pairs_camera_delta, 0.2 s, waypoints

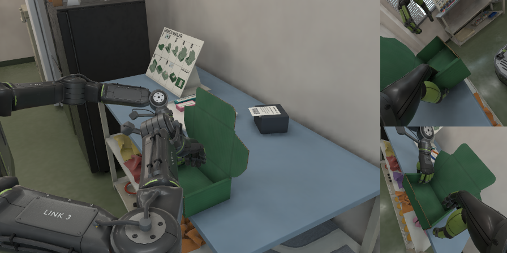R -19 119 884, 7 84 54, 44 -51 74, 67, tips 15 5 125, 21 88 125, 4 88 125, -12 88 122, -28 90 109. L -62 124 1142, 8 92 38, -43 -31 85, 3, tips 16 -41 123, 21 -60 125, 4 -59 124, -13 -59 121, -28 -59 109. Base. Camera 1437, -3 -88 -48

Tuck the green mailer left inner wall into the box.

R: position x=-1 y=+0 z=-1 grip=-1 thumb thumb_x=+0 thumb_y=+0 thumb_z=+0 ring ring_x=+0 ring_y=+0 ring_z=+0 little little_x=+0 little_y=+0 little_z=+0 | L: position x=-1 y=+1 z=-1 grip=-3 thumb thumb_x=+2 thumb_y=-24 thumb_z=-12 index index_x=-1 index_y=+17 index_z=-6 middle middle_x=+0 middle_y=+5 middle_z=-2 ring ring_x=+0 ring_y=+1 ring_z=+0 little little_x=+0 little_y=+1 little_z=-1 | base forward=+3 left=+1 turn_left=+0.0
